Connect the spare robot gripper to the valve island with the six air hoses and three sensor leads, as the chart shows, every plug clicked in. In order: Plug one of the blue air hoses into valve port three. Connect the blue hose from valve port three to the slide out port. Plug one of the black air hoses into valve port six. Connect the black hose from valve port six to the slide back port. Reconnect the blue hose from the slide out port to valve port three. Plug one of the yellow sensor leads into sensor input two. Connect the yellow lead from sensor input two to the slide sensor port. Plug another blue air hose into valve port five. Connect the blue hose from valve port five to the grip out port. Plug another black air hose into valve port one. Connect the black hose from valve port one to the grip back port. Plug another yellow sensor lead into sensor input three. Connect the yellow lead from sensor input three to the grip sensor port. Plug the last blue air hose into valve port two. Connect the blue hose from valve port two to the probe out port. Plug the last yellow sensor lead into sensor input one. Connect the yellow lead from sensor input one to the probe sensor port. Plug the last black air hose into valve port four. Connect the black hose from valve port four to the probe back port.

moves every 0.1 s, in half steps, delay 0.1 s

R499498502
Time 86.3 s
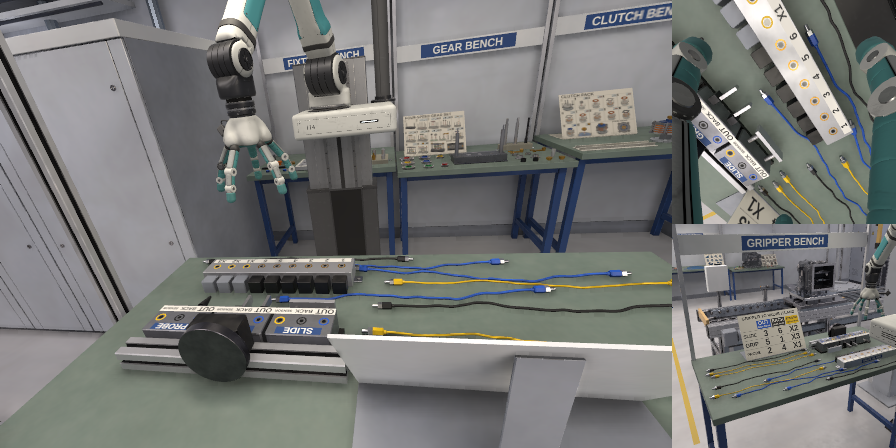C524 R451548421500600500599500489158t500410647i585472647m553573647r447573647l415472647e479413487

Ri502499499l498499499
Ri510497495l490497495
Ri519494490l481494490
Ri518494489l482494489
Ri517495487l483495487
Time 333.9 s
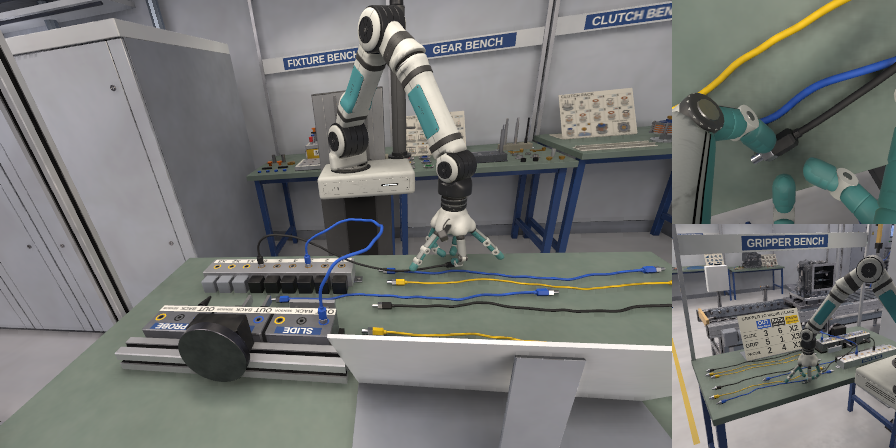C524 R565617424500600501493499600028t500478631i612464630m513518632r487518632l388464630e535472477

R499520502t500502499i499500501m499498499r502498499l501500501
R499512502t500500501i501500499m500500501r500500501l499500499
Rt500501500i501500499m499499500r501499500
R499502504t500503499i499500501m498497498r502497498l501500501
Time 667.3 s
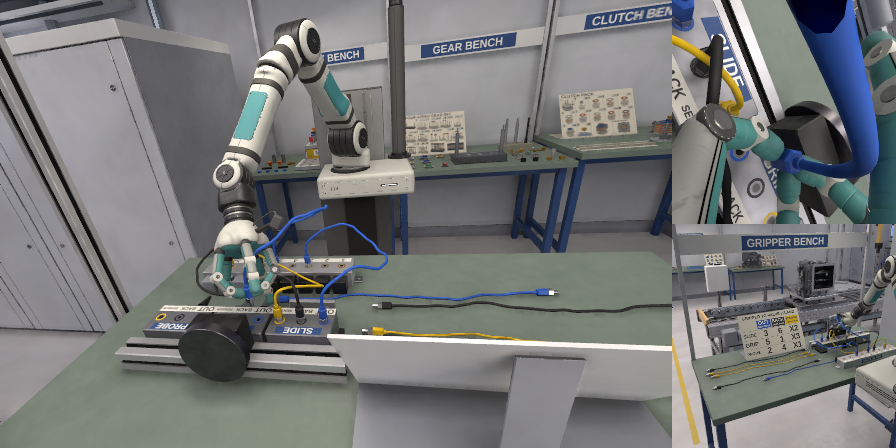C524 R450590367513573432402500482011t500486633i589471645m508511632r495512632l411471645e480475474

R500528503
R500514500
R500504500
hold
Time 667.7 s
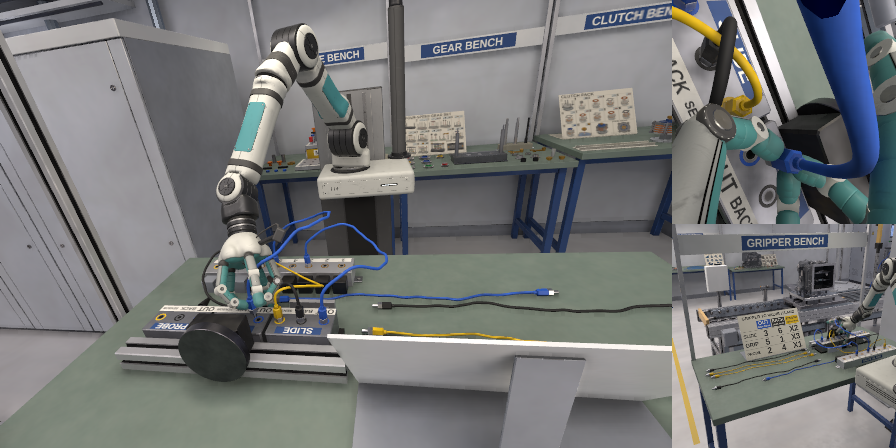C524 R450594367513573432402500482011t500486633i589471645m508511632r495512632l411471645e479477472

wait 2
R500498503
hold
R502498504
hold
R502498501
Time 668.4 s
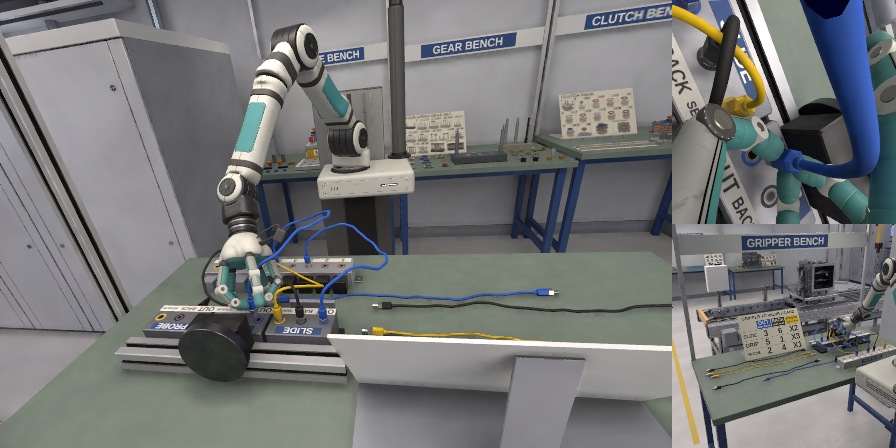C524 R450594367513573432402500482011t500486633i589471645m508511632r495512632l411471645e479477472

hold
hold
R502498507504504501500
R502500511507510500500
R501506508
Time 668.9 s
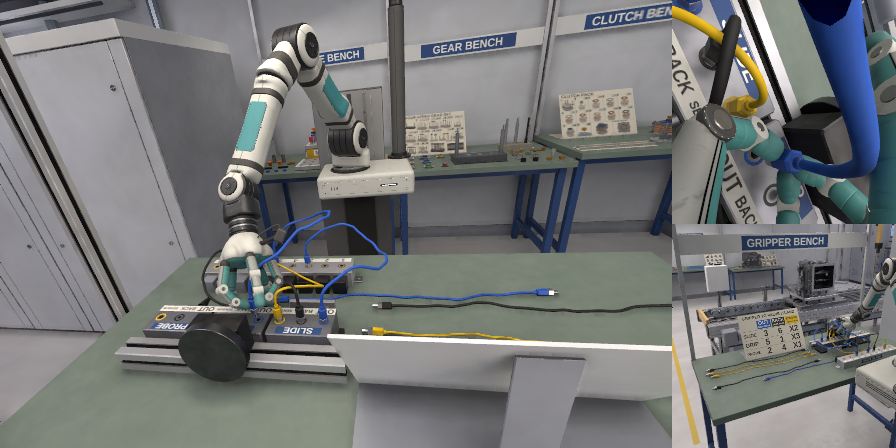C524 R450595368510575434401501485011t500486633i589471645m508511632r495512632l411471645e480476473

R502514504
R500516503
R499510502
R499504504
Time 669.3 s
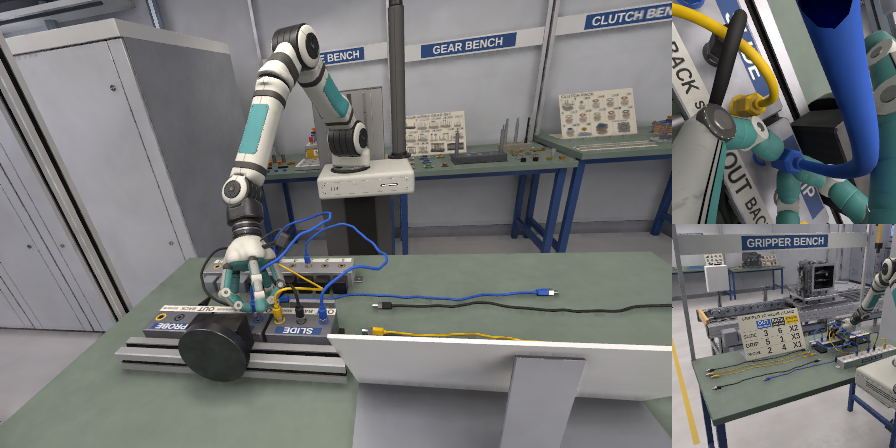C524 R450598368510575434401501486011t500486633i589471645m508511632r495512632l411471645e479477471

R501502506497500500500
R500500507496500499500
R498500506496500499500
R499502504496500499500
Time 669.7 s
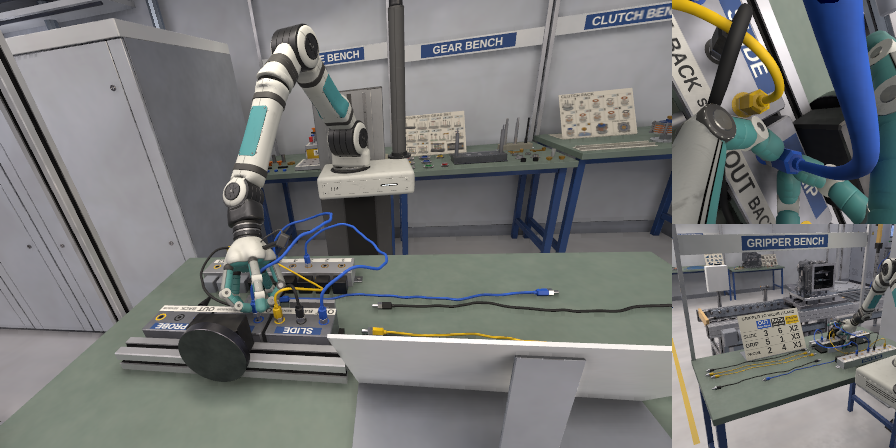C524 R450598369510573433401501486011t500486633i589471645m508511632r496512632l411471645e479477472

R499502504
R501502506502500501500
R501502506506500502500
R501504506512500501500
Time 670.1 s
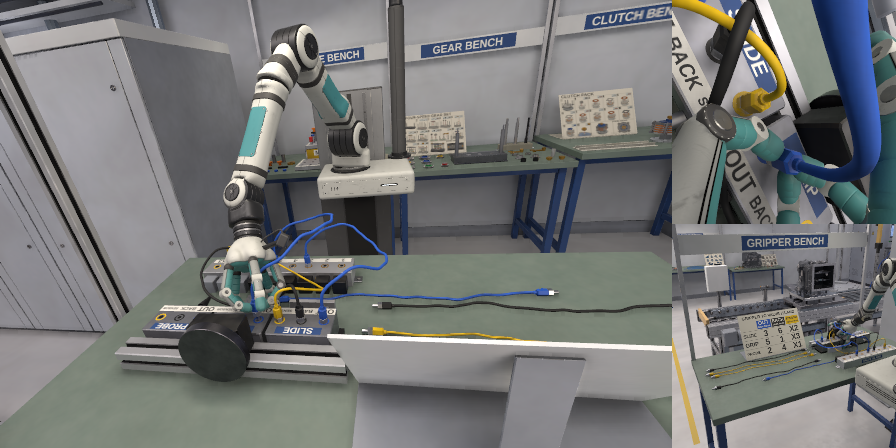C524 R450598369510574433401501486011t500486633i589471645m508511632r496512631l411471645e479477472

R499504504516500502500
R500504503519500504500
R500504503519500504500
R500504503513500502500
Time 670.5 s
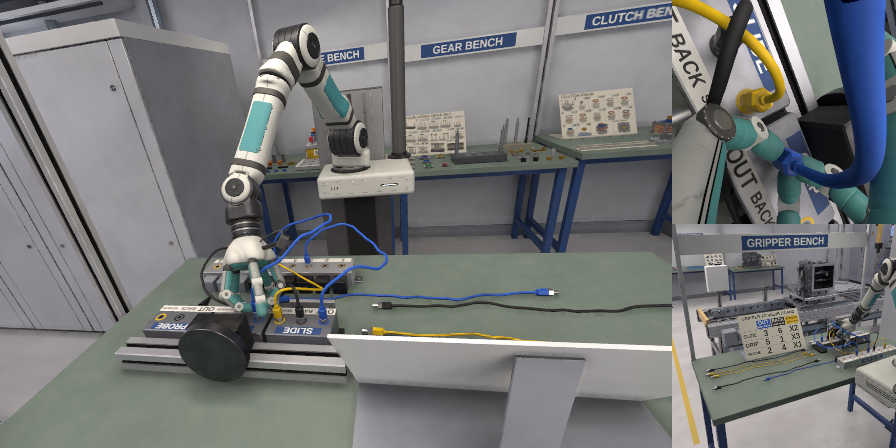C524 R450598369508581442401500486011t500486633i589471645m508511632r496512631l411471645e480477471

hold
hold
hold
hold
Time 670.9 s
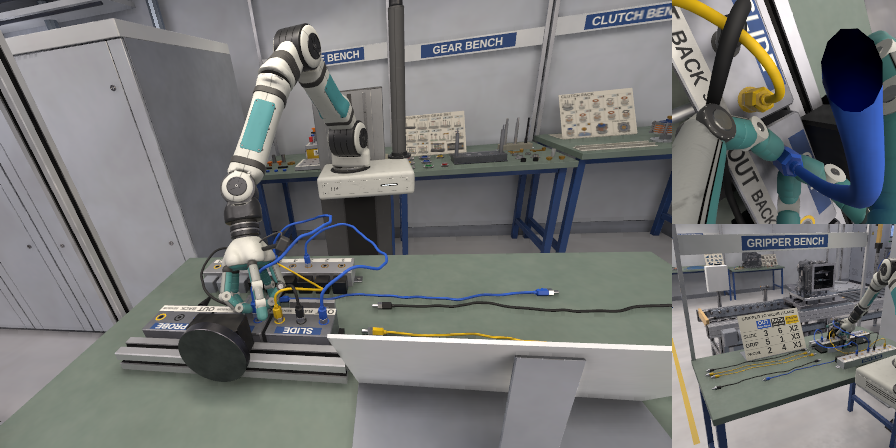C524 R450599370508583444401500486011t500486633i589471645m508511632r496512631l411471645e480477471

hold
R502502501506500499500t500515488i501500499m492490492r504488492l500500499
R500502500511500498500t500520482m489485486r507484487l499500499
R499504502510500500500t500521481r507483486
R500508503l499500500
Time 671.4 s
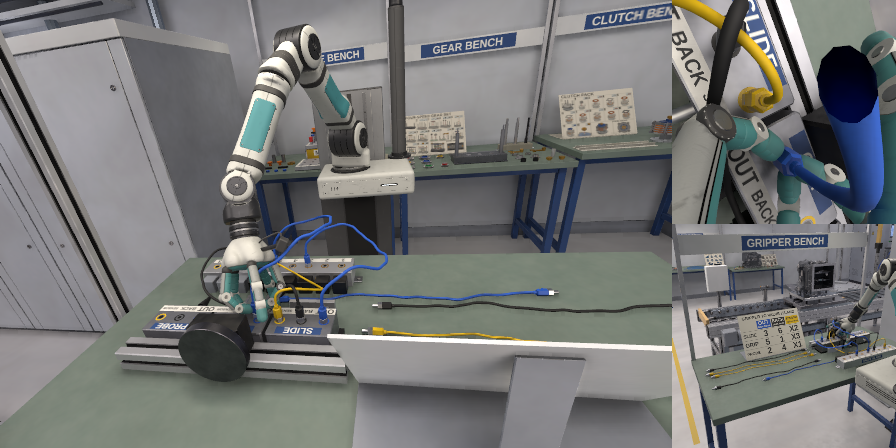C524 R450599369508585449401501486011t500486633i589471645m507510632r496512631l410471645e480478470

R500512503m489485485
R500516503
R500516503
R499518504
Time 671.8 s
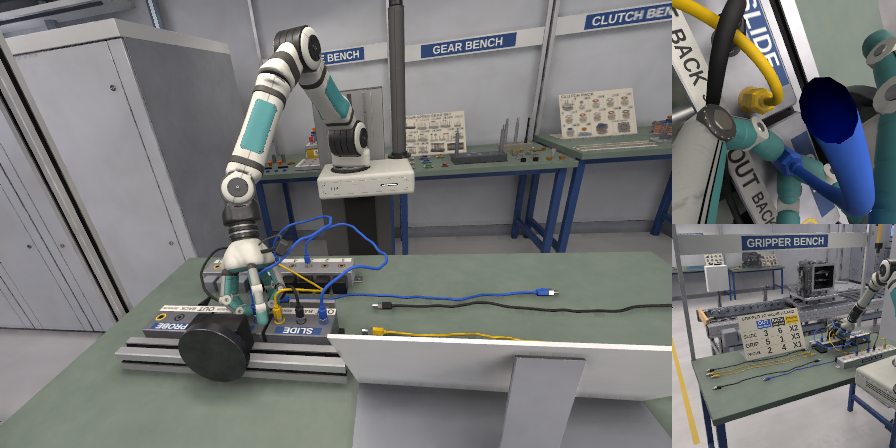C524 R450600369508585449401501486011t500486633i590471644m507510632r496512631l410471645e480479469

R499518504
R500518503
R500518503
hold
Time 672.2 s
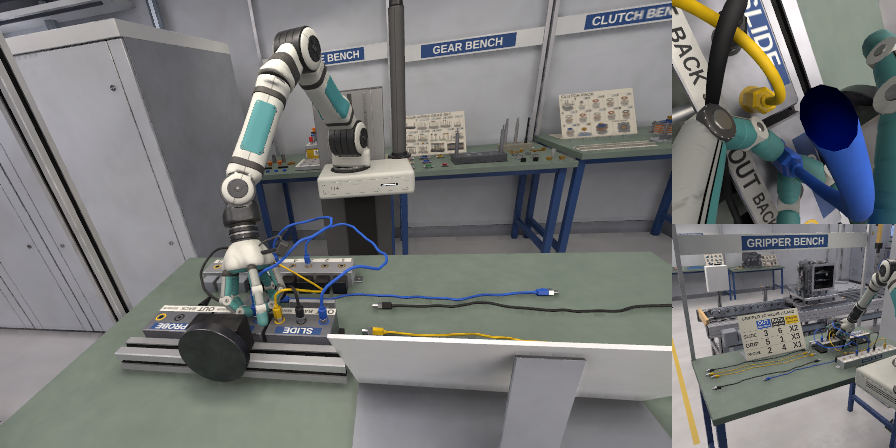C524 R450600369508585449401501486011t500486633i590471644m508510631r496512631l410471645e480479469

hold
R500520503
R500524503
hold
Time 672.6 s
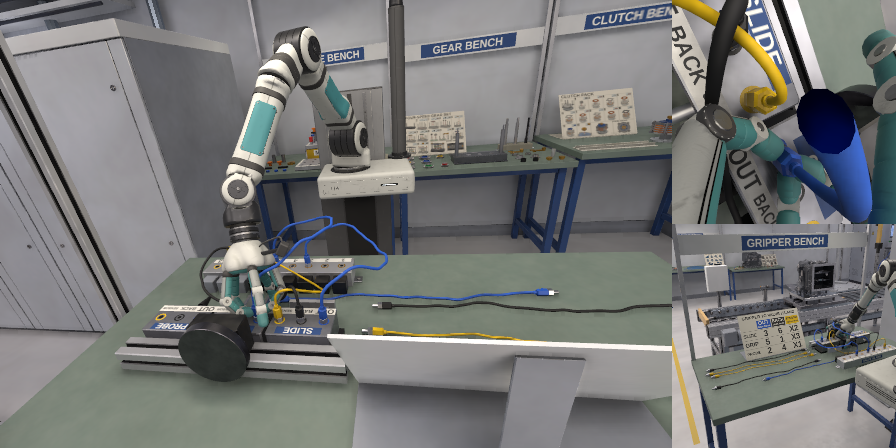C524 R450601369508585449401501486011t500486633i590471644m508510631r496512631l410471645e480480468

hold
R499512504i500500501m489485486r508484487l501500500
R499510504t500516486i506498498m492489490r505488491l495498497
R501502506t500505494i516495491m498498497r499497497l487495492
R500492507t500500499i518494488m501502501r496500501l482494489
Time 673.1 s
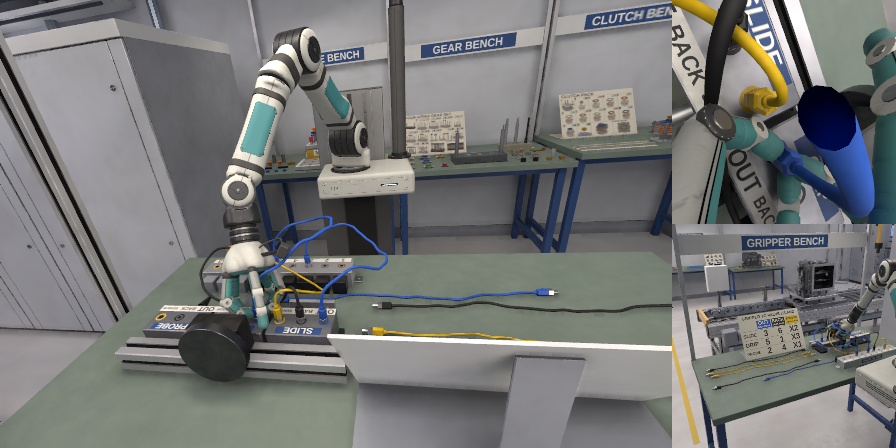C524 R450601369508586449401501486011t500486633i594469643m508510631r496512631l408470643e480479468

R493470512498500499500t500495500i514496489m503505502r493504502l484495489
R486446519496500499500t500498500i508498493m502503502r496502502l489497491
R475430526493500502500t500495499m503504501r496504501
R467424533492498501500t500499499m501501500r498501500l497499497
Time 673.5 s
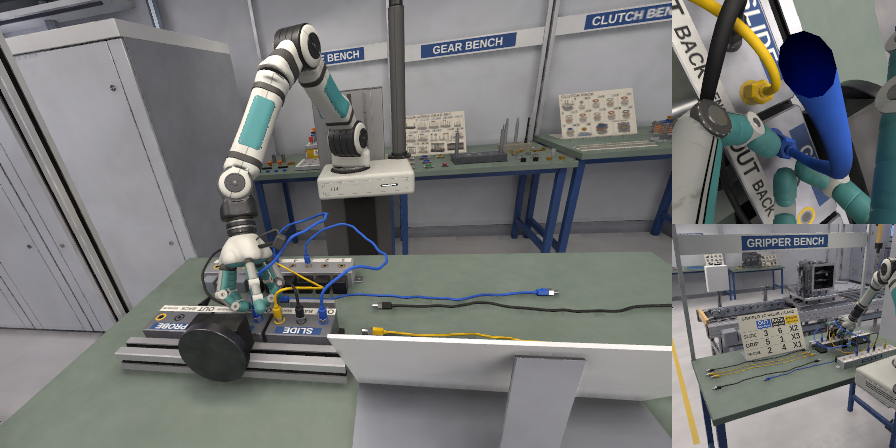C524 R448594372509585448401502486019t500482633i608465634m510514633r490514632l390464632e481474475

R465416539493492500500t500496499m503503499r497504500l496499496
R470410540494482501500t500499500m501501499r499502500
R481400541499470502500t500496500m503504500r497504500
R491392541502462501500t500499500m501502500r499502500
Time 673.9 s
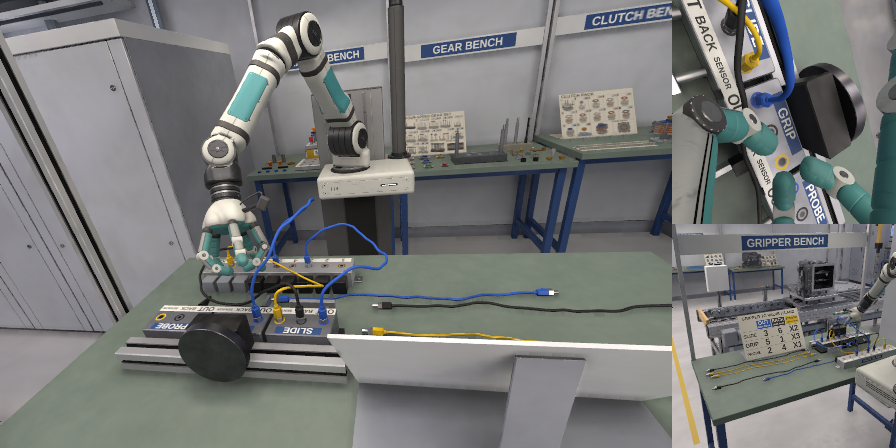C524 R442576380513582444403500477026t500479632i609465633m512517632r488517632l390465632e482467486

R500388540501454498500t500496500m503504500r497504500
R504388538501450498500t500493500i504499496m504506500r496506500
R506396535498452499500t500490502m506508502r494508502
R506410532497458498500t500489506i502499498m507509506r493509506
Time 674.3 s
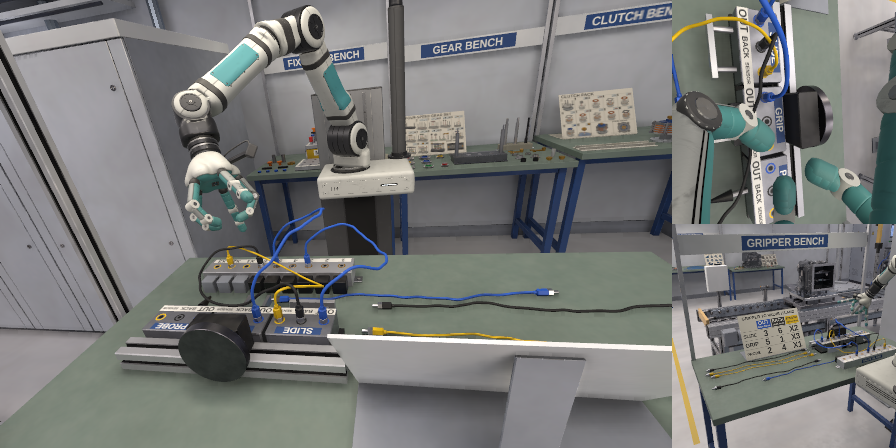C524 R442552388530582452415499447039t500472633i609465633m516522632r484522632l390465631e484464493

R505434524498468496500t500490509i502499498m507509510r493509510
R502458514500480497500t500490511m507509512r493509512
R502480507t500492508i504499496m505507508r495507508
R502492504500496500500
